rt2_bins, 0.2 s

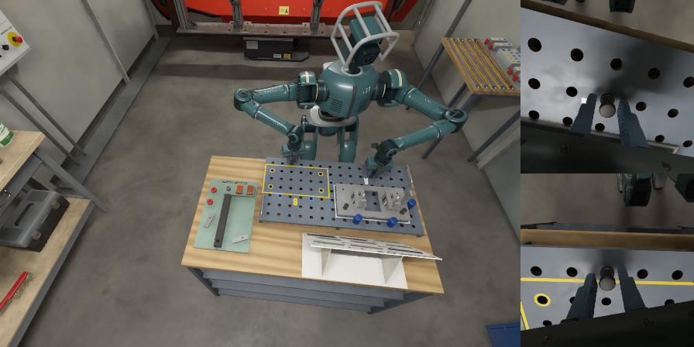R 313 -281 878, 0 0 -100, -15 99 0, 30. L 409 111 877, 0 0 -100, 11 99 0, 30. Base. Camera 1113 -424 1915, -57 -2 -82, 0 100 -3

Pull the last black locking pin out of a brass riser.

0 128 128 131 128 128 128 185 128 128 131 128 128 128 186 128 128 128
